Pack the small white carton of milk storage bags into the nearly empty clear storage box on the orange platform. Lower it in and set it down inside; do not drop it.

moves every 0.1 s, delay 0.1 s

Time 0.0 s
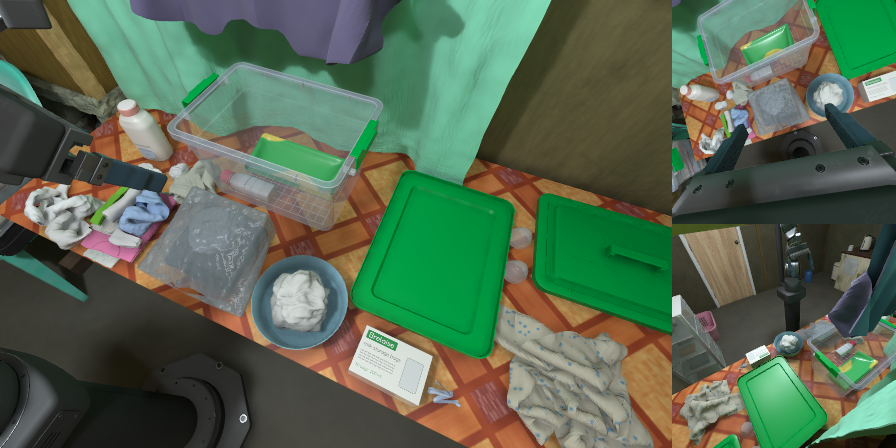C558 R437561314518586547587508451110

hold
R504504499501502500500
R511510497503506499500
R522519495505511498500
R532528492508516497500
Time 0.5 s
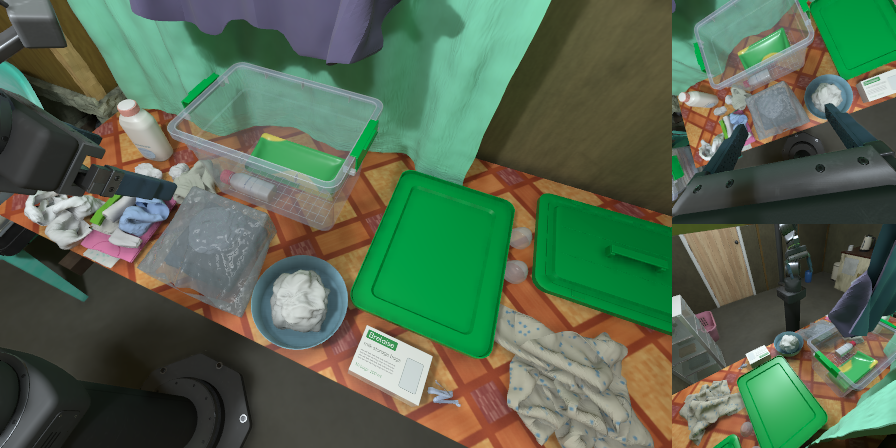C558 R442565312524584549582510444110

R538534490509520496500
R540536488508522496500
R542537487507523497500
R542538486506524497500
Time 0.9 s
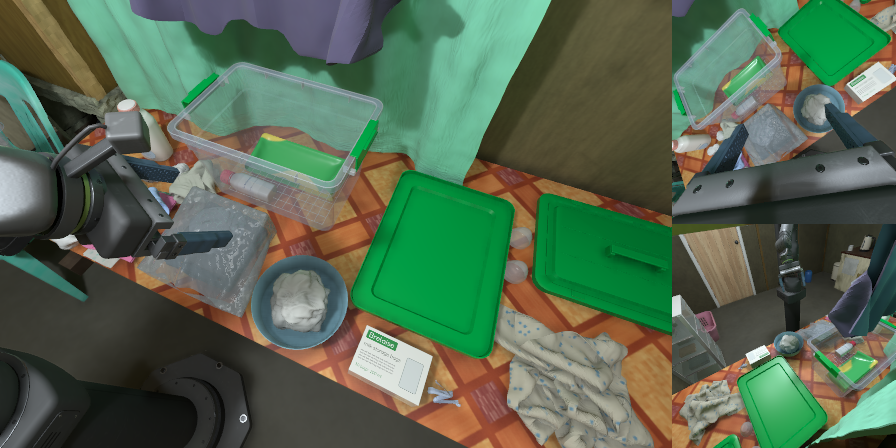C558 R459581308543576549561515422110

R541539484504524497500
R540539484502524498500
R538538484500523498500
R539540484499523499500
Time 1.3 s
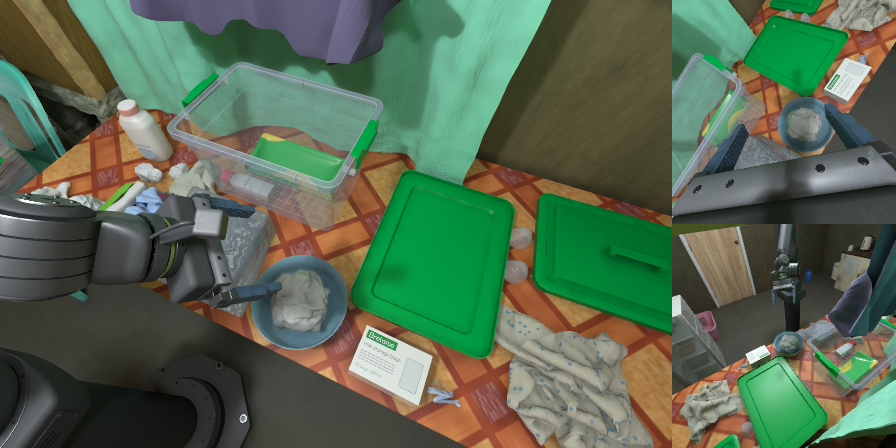C558 R477597301560573533531517406110

R538541483499524500500
R536540484497523500500
R535541484496522501500
R534541483496521502500
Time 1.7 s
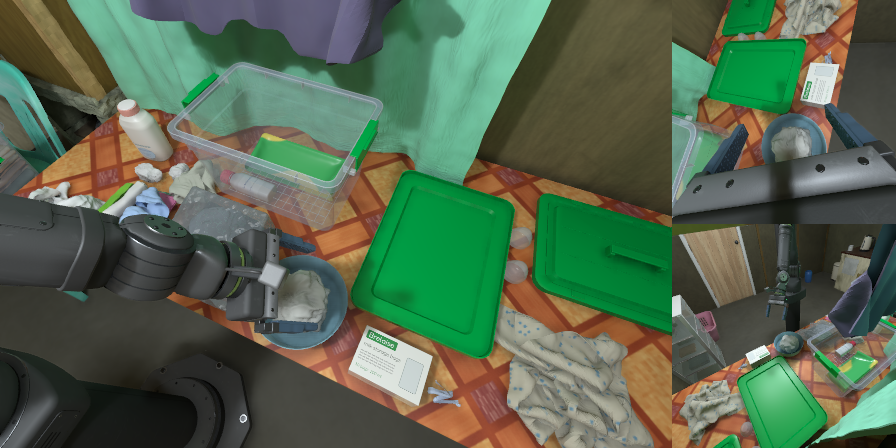C558 R493615293566574508497513401110

R534542484496519502500
R533543485496518502500
R531542485496515502500
R530544486496513502500
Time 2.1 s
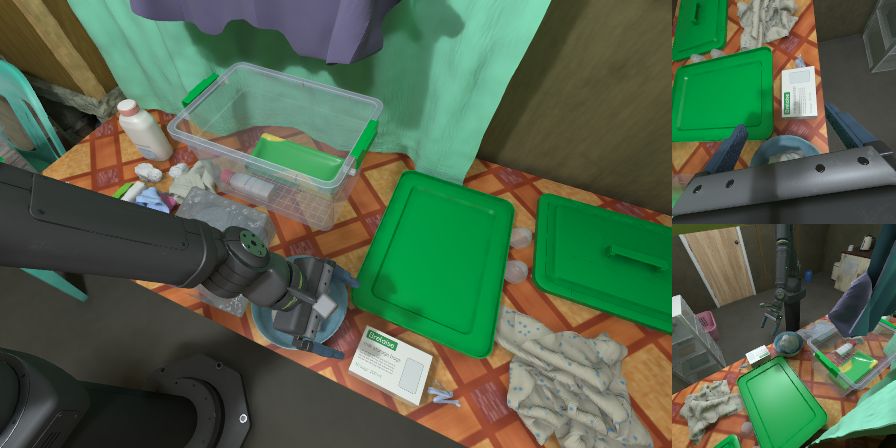C558 R508634286563576486471507405110

R528543487496510503500
R527545488497508503500
R523540489498506502500
R517533492499503502500
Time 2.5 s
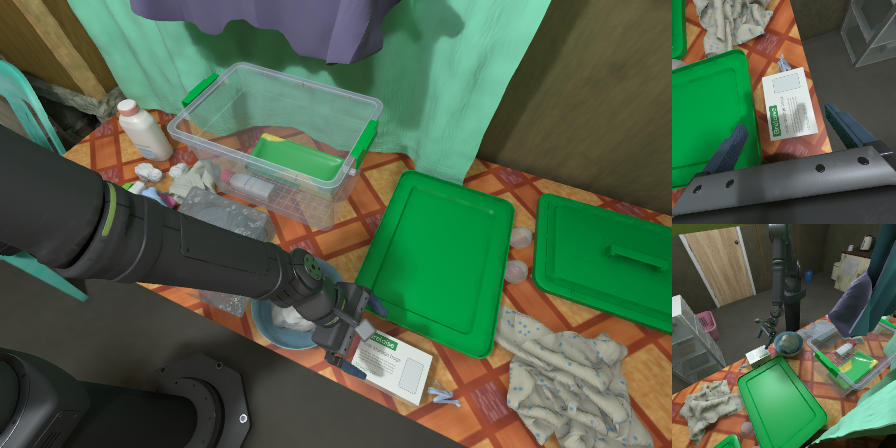C558 R519654281557578475458501409110

R510520495
R505509498500501501500
R501502500
hold
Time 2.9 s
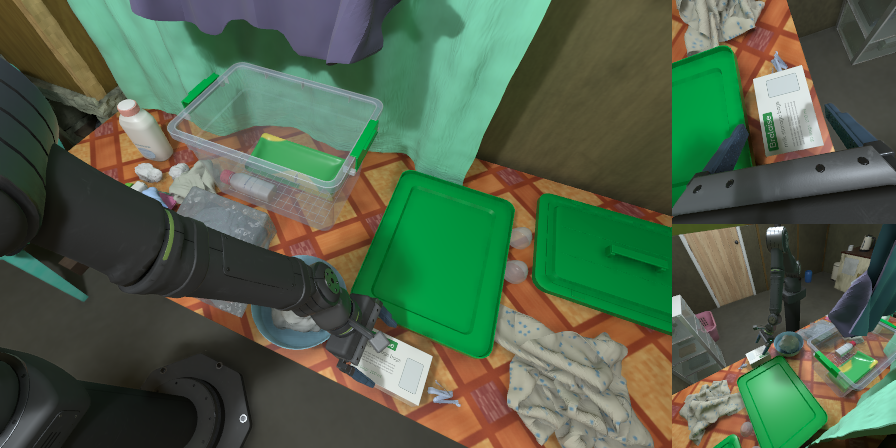C558 R522659279555579473457500410110

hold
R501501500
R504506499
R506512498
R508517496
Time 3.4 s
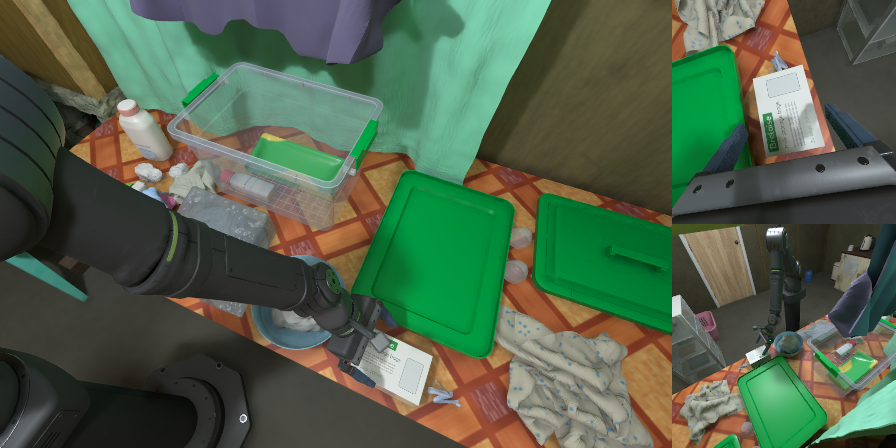C558 R523661279555579473457500410110

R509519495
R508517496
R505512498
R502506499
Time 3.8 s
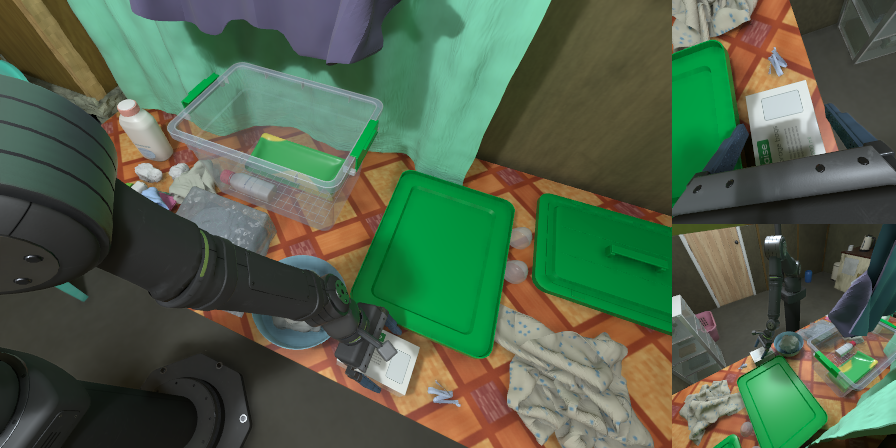C558 R526668277555579473457500410110

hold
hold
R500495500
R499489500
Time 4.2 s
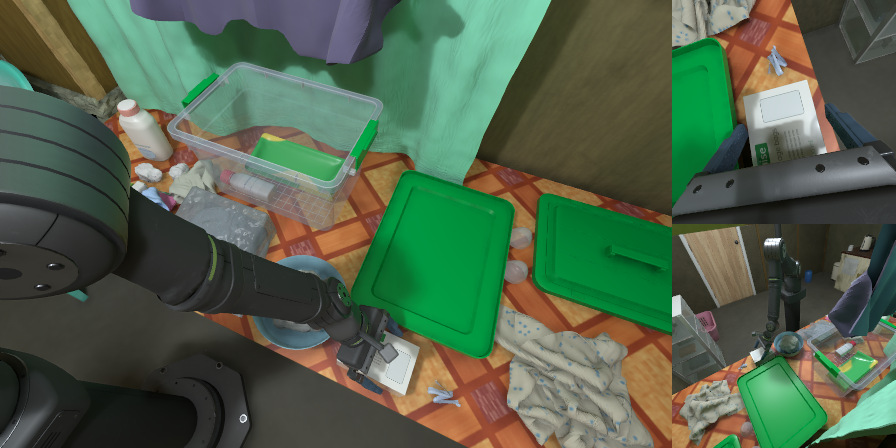C558 R526669277555579473457500410110

R497482500
R496479501
R496482501
R495490500
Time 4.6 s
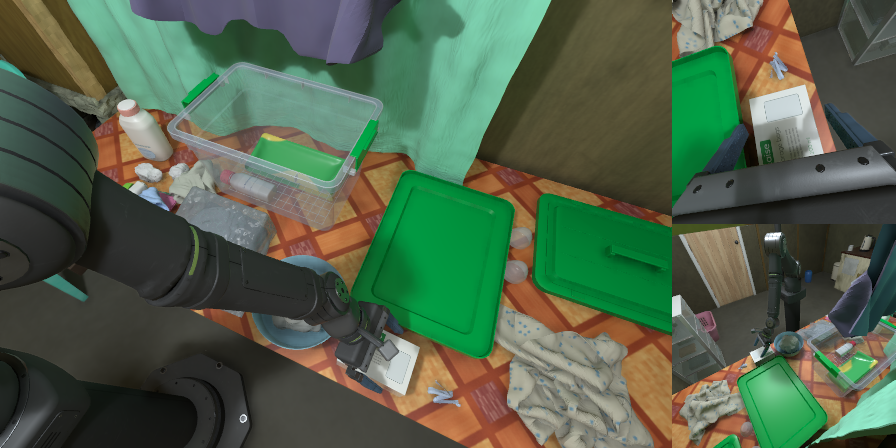C558 R525661277555579474457500410110

R497496500
hold
hold
hold
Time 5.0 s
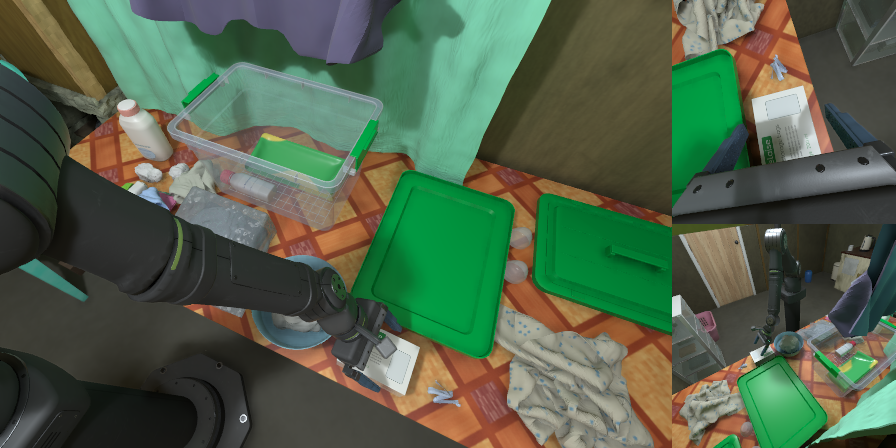C558 R524660277555579473457500410110

hold
R495498504
R489498509
R485503513
R485510514
R494517507
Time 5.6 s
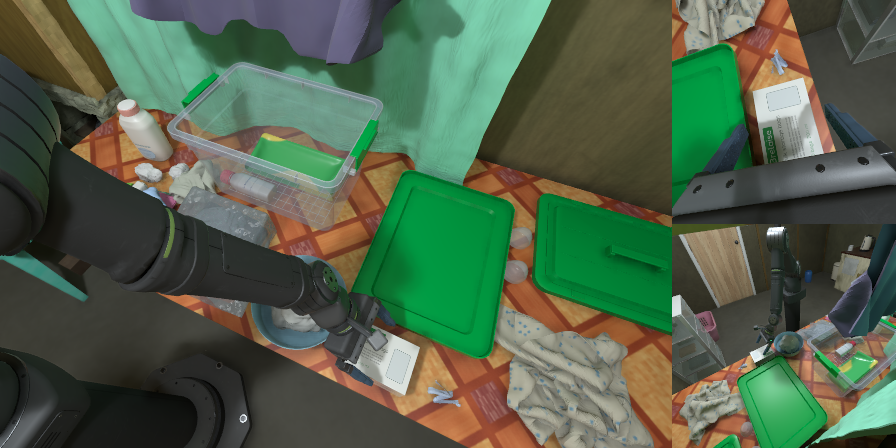C558 R519660282555579474457500410110

R503521499
R507519497
R506512498
R502506498
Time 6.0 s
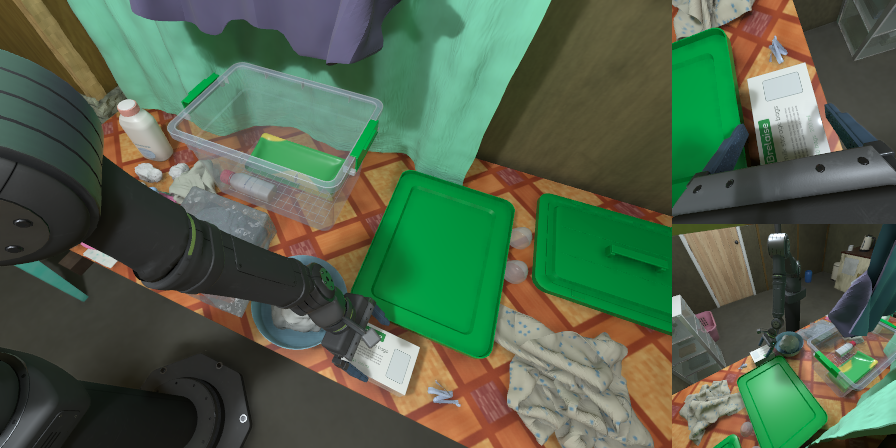C558 R520668282555579473457500410110

R501501499
hold
R500500500
R500501500500500500497
R503508499500500500496
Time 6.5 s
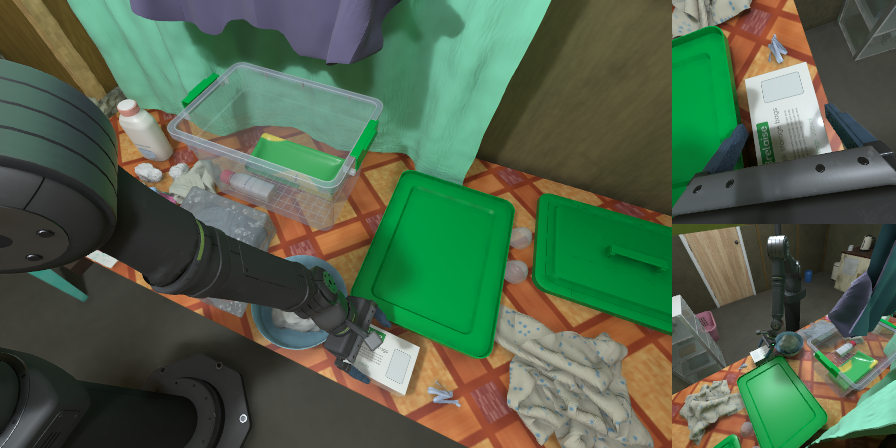C558 R521669282555579473457500410110

R507515497
R508519496
R508518496500500499497
R505510498
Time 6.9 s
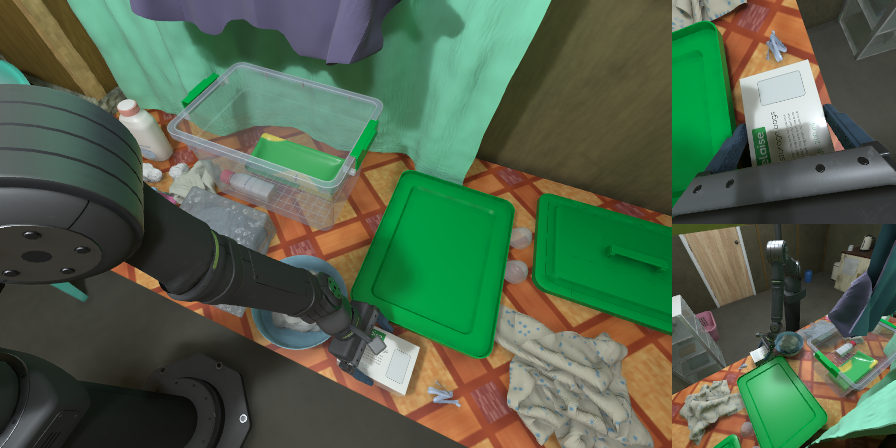C558 R523676280555579473456500410103

R501503500500500500497
hold
R500500500500500500497
hold
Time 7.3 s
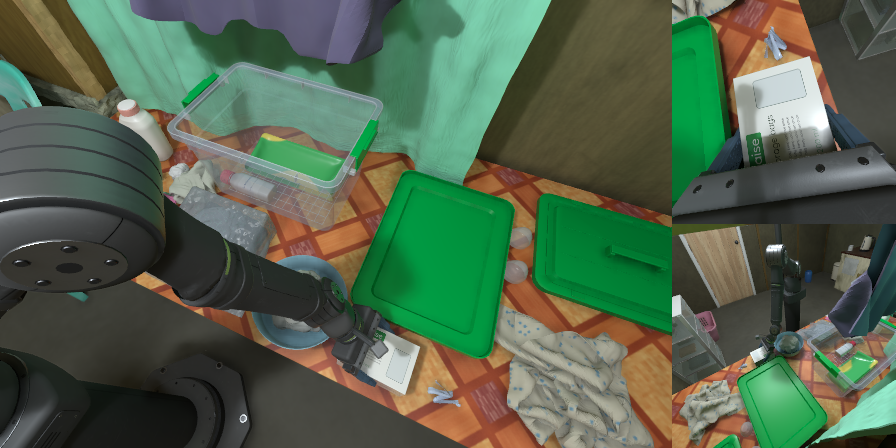C558 R524677280556579473456500410098

R500500500500500500497
hold
hold
hold
R500491500
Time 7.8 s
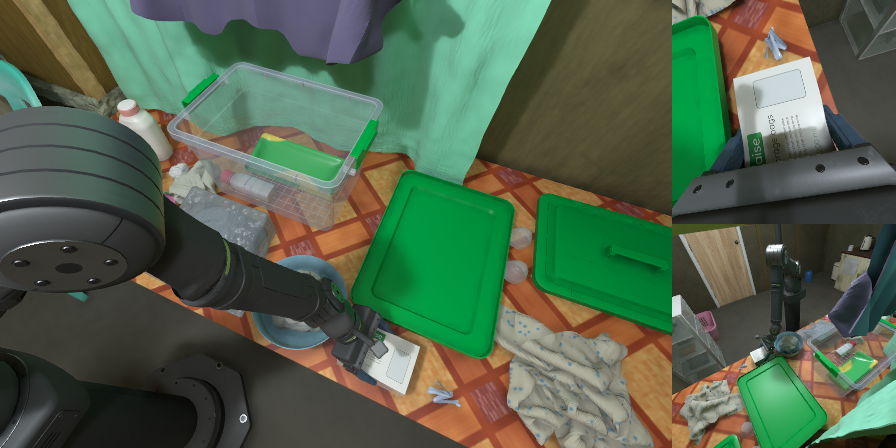C558 R524677280556579473457500410096

R500481501
R499467502
R498457504
R497450507500501499500
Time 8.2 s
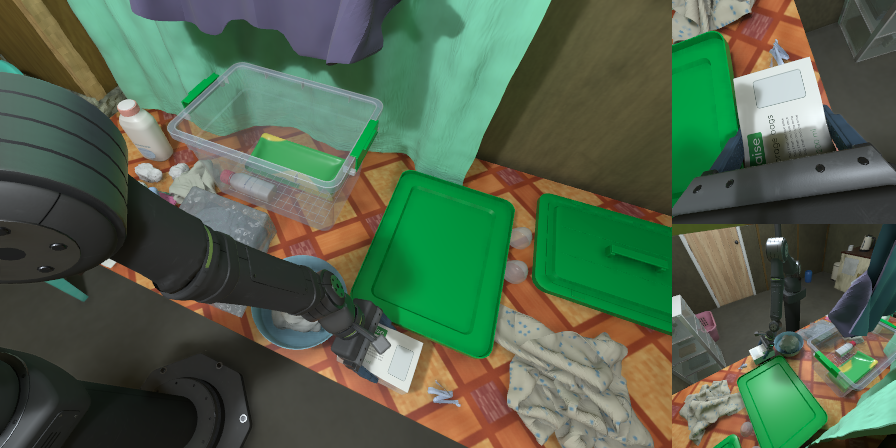C558 R524664281556579473457500410096

R495449510
R494450513499501499500
R492451516
R491453520500501499500
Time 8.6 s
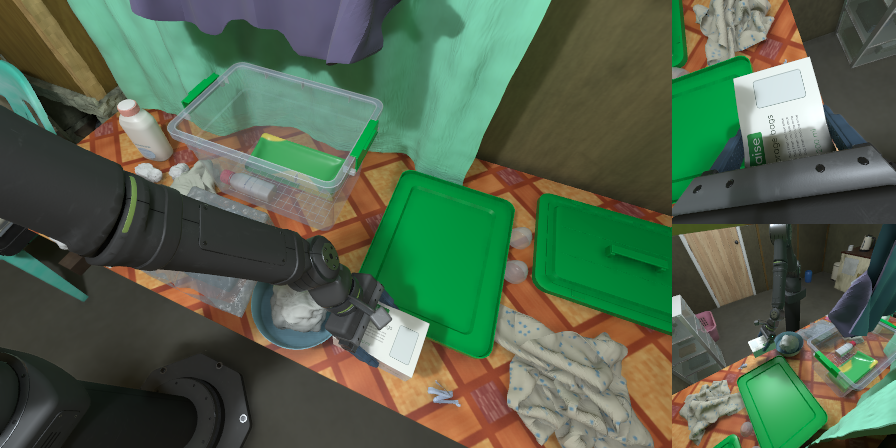C558 R521642287557578472456500410096

R490455522
R488458527
R486460530500501500500
R485463533
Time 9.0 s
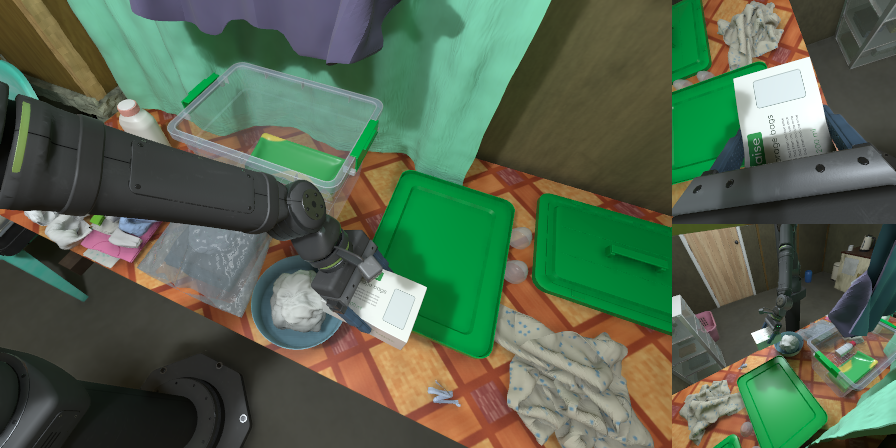C558 R516623298557577472454501411096

R484466535
R483471538
R482474541
R481480541
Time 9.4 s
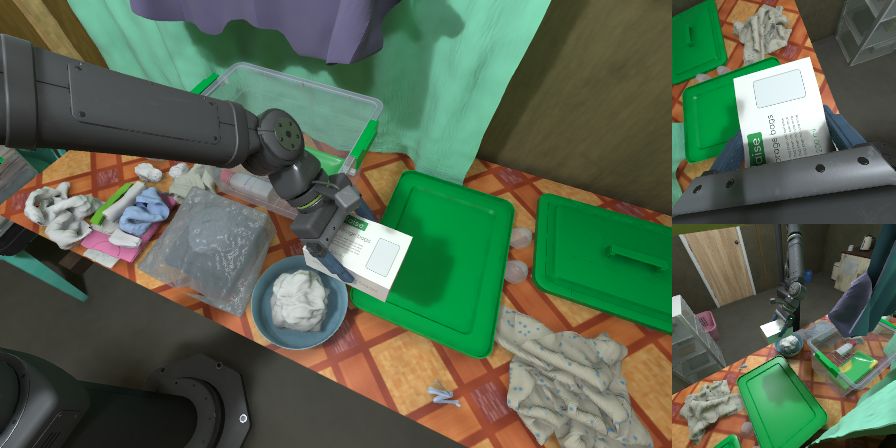C558 R508610315557577471454501411096

R481483540500500501500
R486489531
R491494521
R495498510
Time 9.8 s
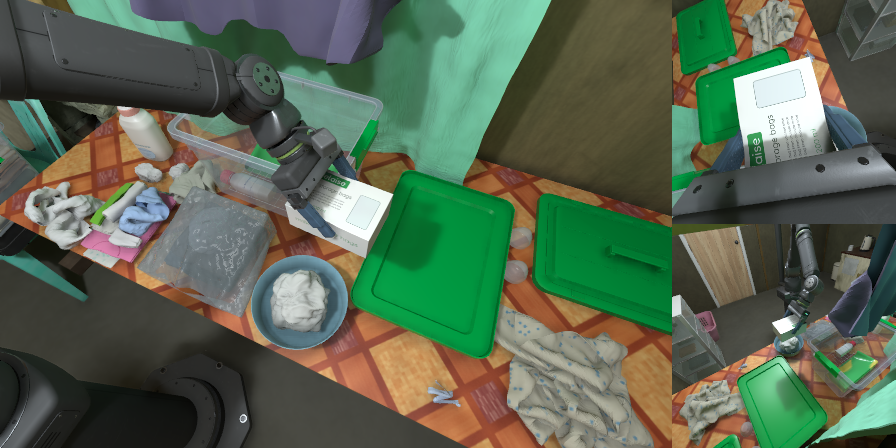C558 R501605329556578471454500411096

R499499503
hold
hold
hold
hold
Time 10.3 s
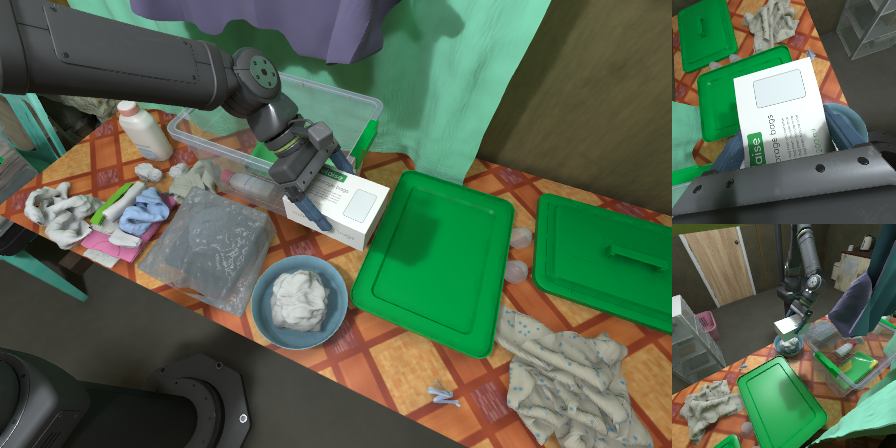C558 R501604329556578471454500411096

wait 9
R496498508
R492496517
R486496529500501501500
R482496538
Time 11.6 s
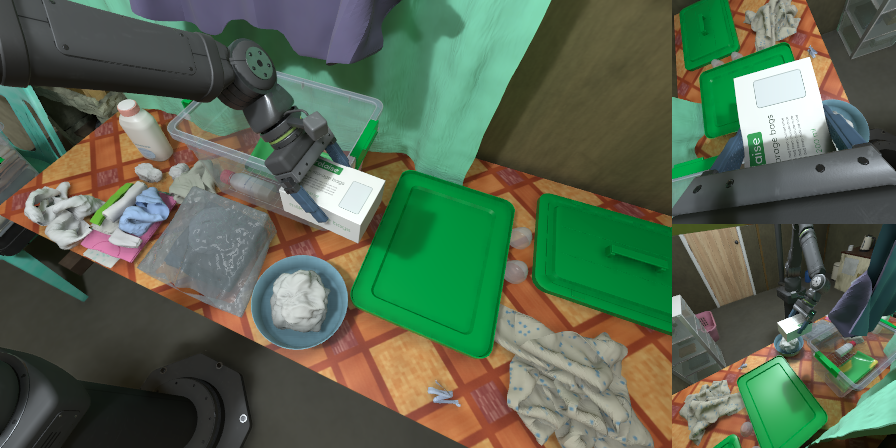C558 R498603336555578471453500411096

R478496545499500501500
R477498547
R478500548
R478501547
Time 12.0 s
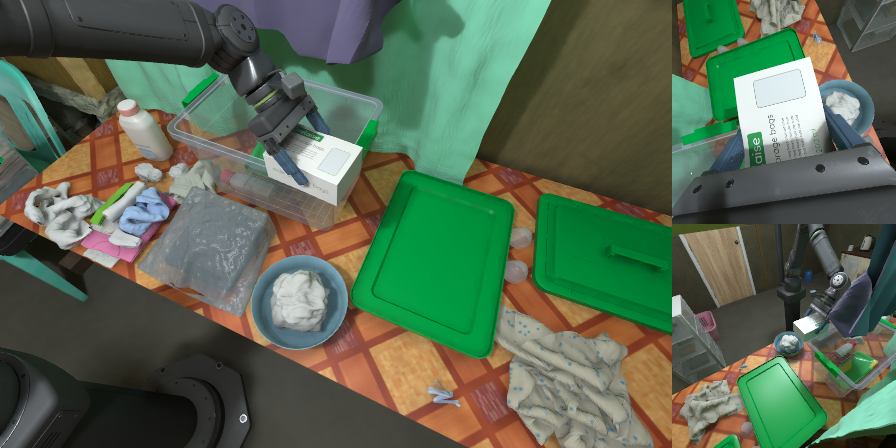C558 R488602357555578470453499411096

R478502546
R479504546501500500500
R481511546
R485520543501500500500
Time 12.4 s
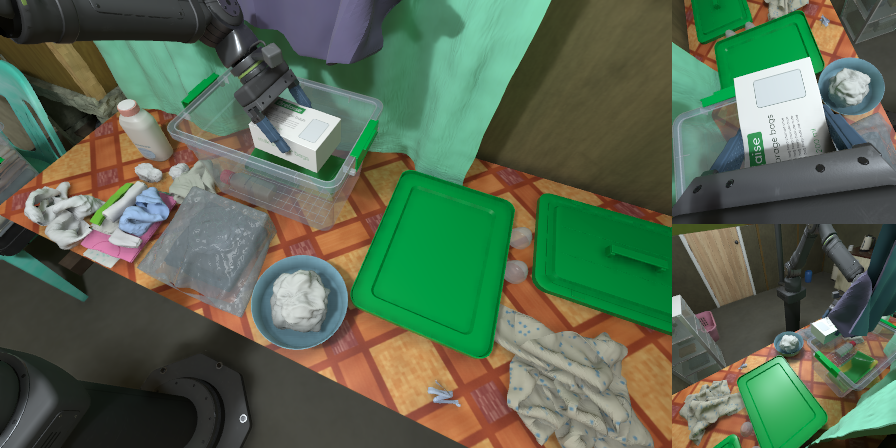C558 R479605377555579471453500412096

R492533535501501501500
R498543525502502502500
R503549515503502504500
R504552510503502505500
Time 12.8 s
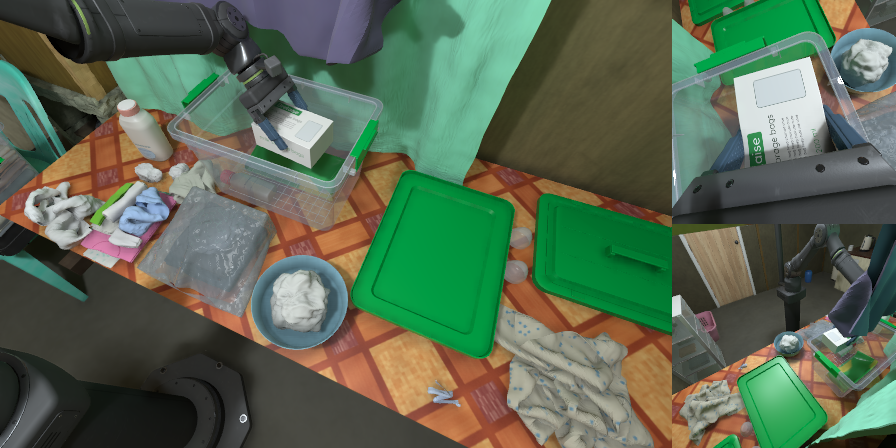C558 R477622389551581471451500413096

R504553506503502505500
R503552505504502506500
R502553503504502506500
R502551502503501504500
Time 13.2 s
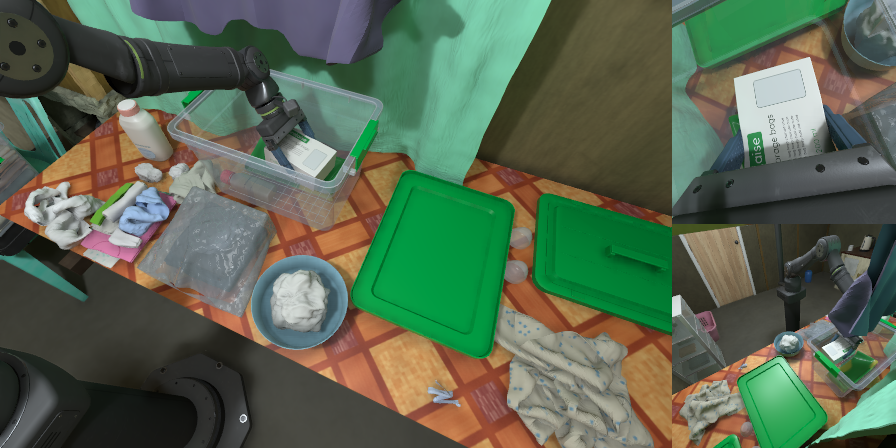C558 R478646391543586474448500415096

R501551501502501503500
R501545501502501502500
R500535501501500501500
R500524500
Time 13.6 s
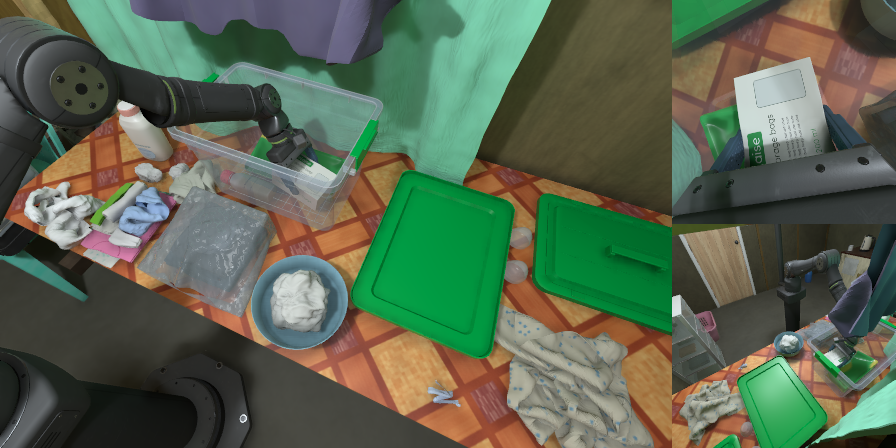C558 R479665392540588475447500415096

R500517500
R500516500
R500515500
R501515499
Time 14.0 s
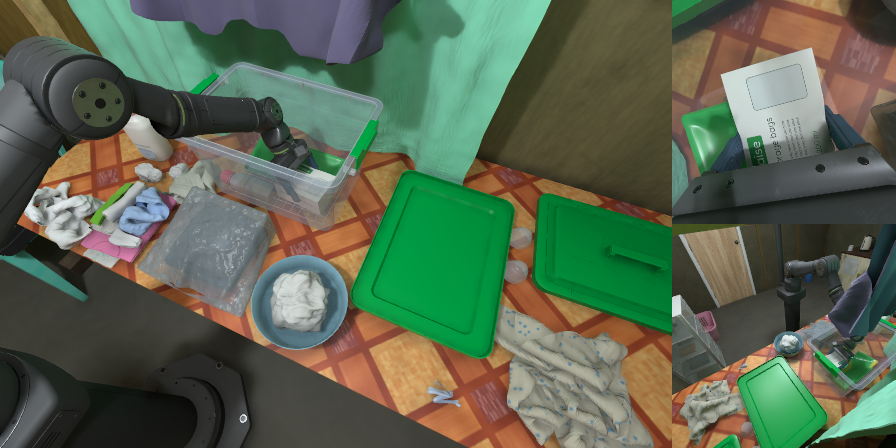C558 R479672392540588475447500415096

R501514499
R500510500
R499506500
hold
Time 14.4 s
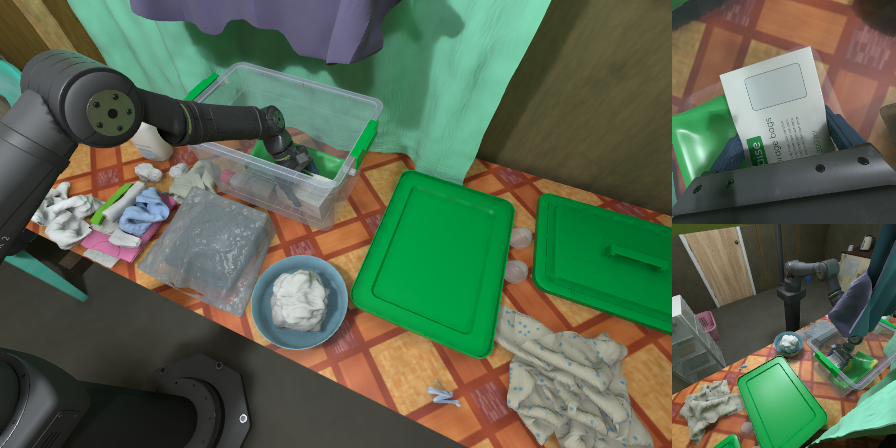C558 R479677392540588475447500415096

R500501500
hold
hold
hold
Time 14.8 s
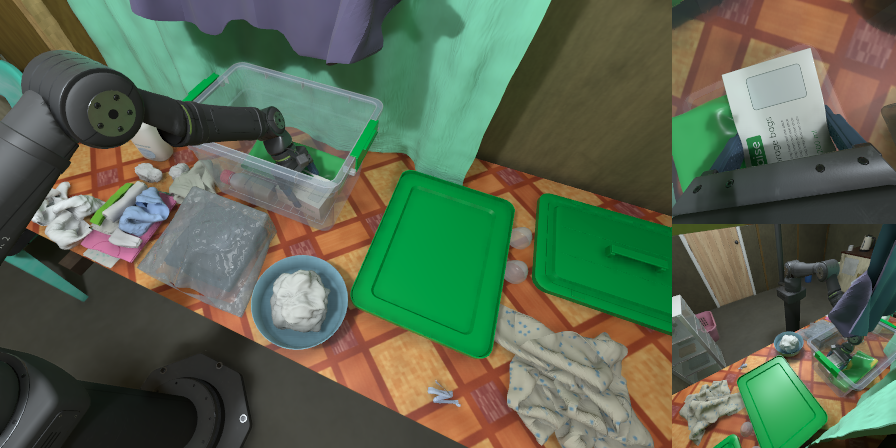C558 R479677392540588476447500415096

hold
hold
R500501500500500500514
hold
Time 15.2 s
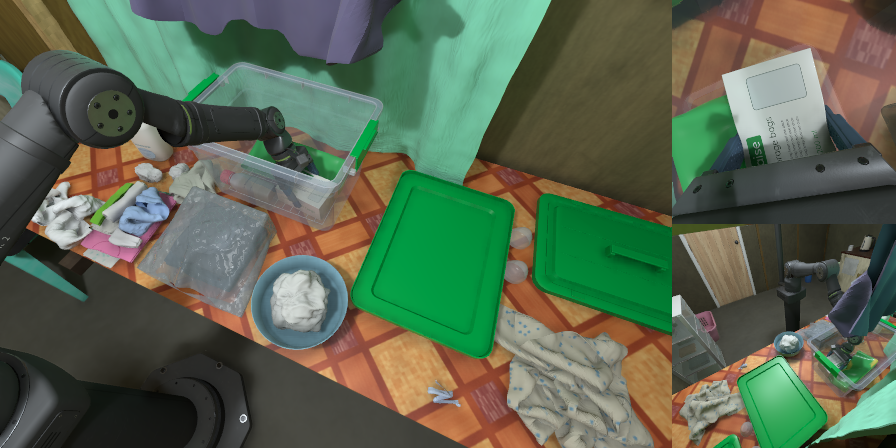C558 R479677392540589476447500415096

hold
hold
hold
hold
